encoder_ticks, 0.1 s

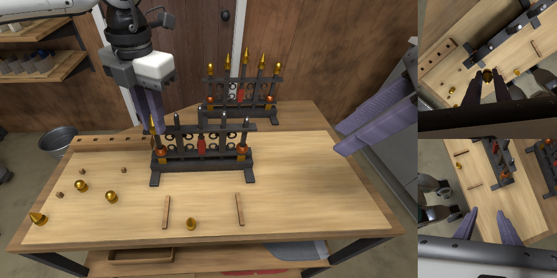R joints 126 75 -99 122 -64 87 -9, 374 -254 292, 17 29 -94, 86 -51 0, 47. L joints 112 25 -101 87 -70 90 31, 485 103 236, 0 0 -100, -49 -87 0, 25. Torso joints 361. Base. Head -3 46. Camera 150 -4 531, 69 -4 -72, -5 -100 0
3487,2902,918,3440,1315,3040,1943,47,3318,2332,903,3039,1249,3071,2396,25,361,0,0,2048,2014,2570

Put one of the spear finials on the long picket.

3487,2902,918,3440,1315,3040,1943,47,3345,2260,905,2952,1280,3091,2571,0,361,0,0,2048,2015,2570
